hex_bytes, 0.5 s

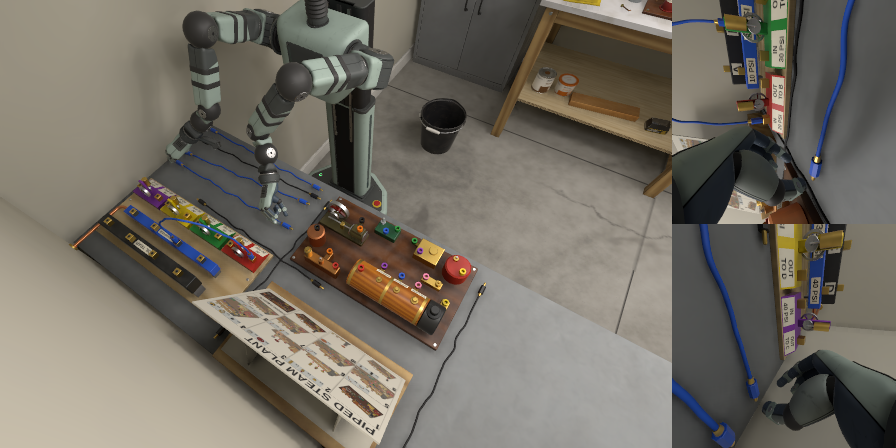R -616 947 868, -52 77 37, -59 -1 -81, 13, tips 12 21 104, 13 57 105, 6 37 62, -9 34 56. L -218 947 598, 53 77 -36, 56 0 83, 14, tips 12 -20 105, 13 -58 105, 6 -36 62, -9 -34 56. Base. Camera 994, -4 86 52, 100 5 0

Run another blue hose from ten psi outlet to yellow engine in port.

8437F685A8077E37F0D6180080080080080080080080080080080080084780284F7FB7EB812D2F800800800800800800800800800800800800800800800
